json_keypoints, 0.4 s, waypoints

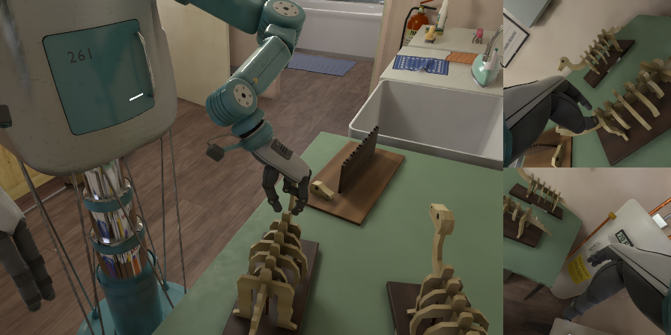R 401 -315 1098, 0 0 -100, 100 0 0, 96, tips 15 -12 123, 21 106 124, 4 106 125. L 503 97 994, 3 2 -100, -92 -39 -3, 9, tips 15 -30 124, 16 -62 125, 7 -45 62. Base. Camera 825 -382 1446, -55 64 -53, 76 65 0
{"right": {"points": [401.1, -314.8, 1217.8, 343.1, -314.8, 1097.8, 459.1, -314.8, 1097.8], "thumb": [15.0, -12.0, 123.1], "index": [21.2, 105.6, 124.3], "middle": [4.0, 106.3, 125.3]}, "left": {"points": [499.9, 95.3, 1113.9, 490.1, 91.8, 993.5, 516.5, 103.1, 994.4], "thumb": [15.2, -29.9, 123.8], "index": [15.7, -62.3, 125.3], "middle": [6.6, -45.0, 62.3]}, "base": [0.0, 0.0, 0.000]}

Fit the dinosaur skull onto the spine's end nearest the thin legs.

{"right": {"points": [401.0, -314.7, 1217.9, 343.1, -314.8, 1097.9, 459.1, -314.8, 1097.9]}, "left": {"points": [485.8, 144.6, 1166.8, 467.4, 144.7, 1046.3, 509.9, 147.3, 1047.3], "thumb": [15.2, -20.9, 123.9], "index": [15.5, -72.3, 125.4], "middle": [6.6, -44.3, 72.1]}, "base": [-0.2, 0.7, 0.000]}
